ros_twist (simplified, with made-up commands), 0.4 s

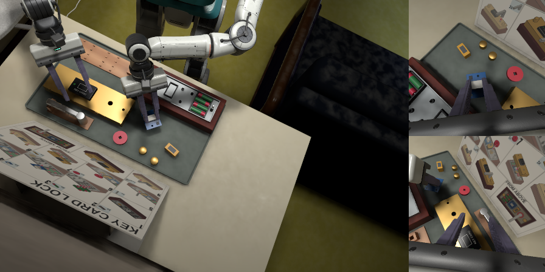R 590 -201 126, 44 35 -83, 62 -78 0, 60. L 584 26 61, 38 25 -89, 56 -83 1, 26. Base. Camera 944 121 1044, -33 9 -94, -21 96 16

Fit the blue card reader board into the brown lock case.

right_twist: {linear: {x: 0.000, y: 0.000, z: 0.000}, angular: {x: 0.00, y: 0.00, z: 0.00}}
right_gripper: {position: 0.060}
left_twist: {linear: {x: -0.093, y: 0.083, z: 0.109}, angular: {x: 0.00, y: 0.02, z: -0.78}}
left_gripper: {position: 0.020}
cmd_vel: {linear: {x: 0.000, y: 0.000}, angular: {z: 0.000}}
